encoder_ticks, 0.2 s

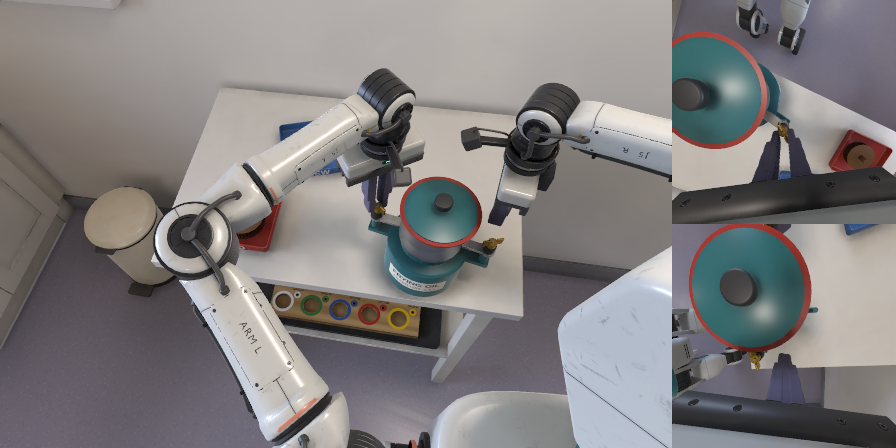R joints 122 -1 -119 71 -49 77 -17, 486 27 168, 0 0 -100, 97 -25 0, 0. L joints 111 43 -101 91 -76 94 -104, 499 240 174, 1 2 -100, -49 87 1, 14. Torso joints 354. Base. Camera 49 233 890, 48 9 -87, 10 -99 -5
3432,2037,692,2856,1487,2922,1854,0,3308,2535,902,3081,1178,3116,864,14,354,0,0,2048

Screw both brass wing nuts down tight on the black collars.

3464,2026,645,2862,1538,2894,2121,0,3287,2530,922,3080,1182,3116,578,0,354,0,0,2048
